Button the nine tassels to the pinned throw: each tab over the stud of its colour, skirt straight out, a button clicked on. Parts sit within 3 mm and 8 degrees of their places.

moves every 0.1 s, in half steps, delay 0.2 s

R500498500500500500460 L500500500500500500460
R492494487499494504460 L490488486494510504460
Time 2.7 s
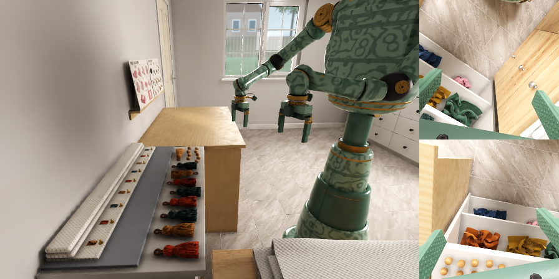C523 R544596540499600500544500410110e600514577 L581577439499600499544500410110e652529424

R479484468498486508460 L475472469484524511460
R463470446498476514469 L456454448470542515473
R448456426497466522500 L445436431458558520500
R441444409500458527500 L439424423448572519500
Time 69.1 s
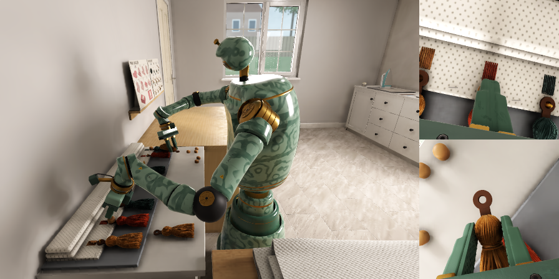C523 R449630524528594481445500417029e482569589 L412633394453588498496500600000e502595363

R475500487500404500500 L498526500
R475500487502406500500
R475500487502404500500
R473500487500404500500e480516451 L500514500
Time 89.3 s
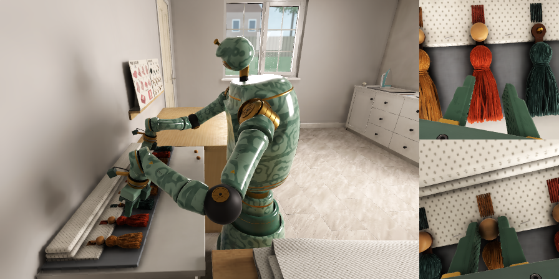C523 R410637505466594498496500600024e477598559 L434629402467594509528501596034e509587353

R502486500 L538502594502522498500
R500478500 L538504594500522498500
R498478500 L538504592500522500500
R498484500500500500468 L538502592500520500500
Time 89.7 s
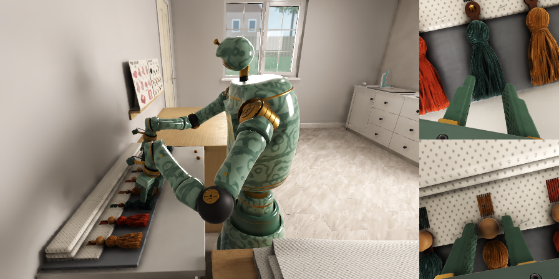C523 R410635505465594499496500600032e477597559 L441630419469594514541500591034e505590357

R498490500 L538502592502520500500
L538502594502522500500e470526553
R498500500 L538500592500522500500e468526559
R498504500 L538498594500522500500e465522563
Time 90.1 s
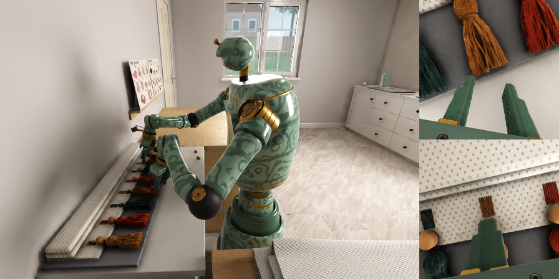C523 R410632505465594499496500600000e476596559 L450631442471594519557500582034e497597368

R498510500 L536498592500520500500e465518565
R498514500 L536498590500520500500e469514567
R500516500 L538498592502522498500e471514571
R498522500 L536500592502522498500e473512573
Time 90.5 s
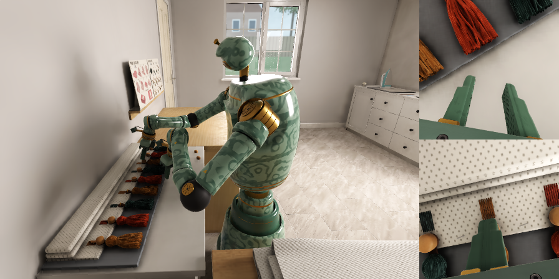C523 R409633505465594498496500600000e476596558 L458631462475594523569501572034e490601383

R498522500 L534500591500520500500e477510577
R498526500 L534500591500520500500e481508579
R498524500 L534500591502520500500e485508581
R498520500 L534500591502520500500e489506580
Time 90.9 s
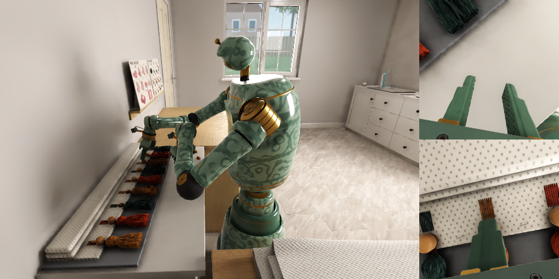C523 R409634505465594498496500600000e476596558 L466630482479594527580500561034e484603400

R500508500 L534500591500522500500e493502584
R502492502500500498500 L534498593500522500500e499500584
R503484518 L534498591502520500500e505498582
R504478542500500500540 L538498592502520500500e509496582
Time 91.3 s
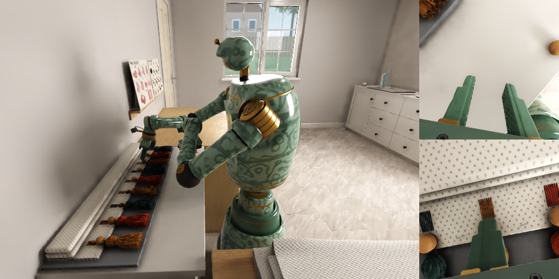C523 R409634505466594499496500600000e476596558 L473631499483594529587501549034e483603413

R505486570500500500540 L538504588502520500500e515498577
R504494590500500500540 L533510579502518500500e519498569
R506496602500500500512 L526516561502514500500e520502551
R505494610 L518520543502510500500
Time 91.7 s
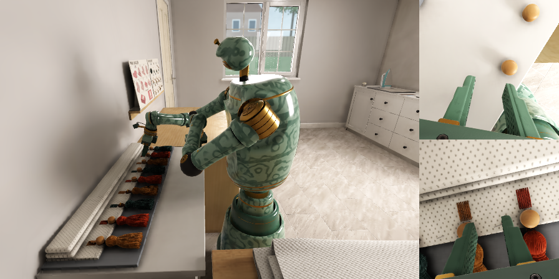C523 R410631519466594499496500600040e480594569 L481632521488594532594500534034e485602435

R505494612e543490566 L509514520502506500500
R503490612
R504490606 L500500500500500500500
R504490598
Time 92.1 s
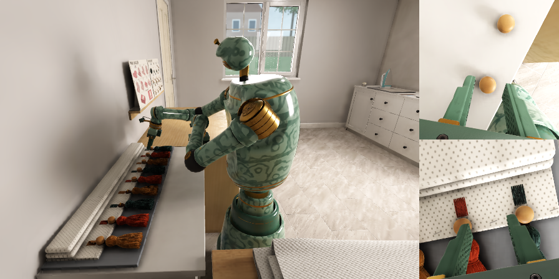C523 R411629540466594499496500600043e486592580 L483635527490594533596500529034e488603439

R505492576
R504494552
R501498526 L502500498
hold
